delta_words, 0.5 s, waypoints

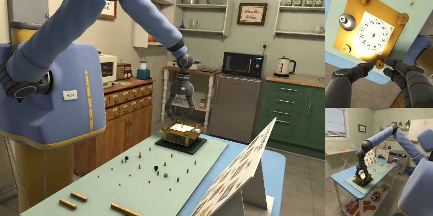R 107 363 1193, -1 100 -1, -100 -1 8, 26, tips 0 -25 176, 15 24 178, -15 24 178. Base. Camera 472, 2 26 96, 100 -8 0

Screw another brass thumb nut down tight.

R left 2 away 1 tipaway 1 ccw 59 open 1t500500500i500500500m500500500 B500500500
